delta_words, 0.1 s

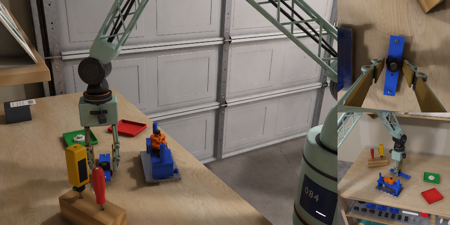R -226 582 972, 0 100 0, -98 0 -18, 58. Camera 1482, 0 37 93, 100 0 0

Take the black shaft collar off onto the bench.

R right 0 tipaway 0
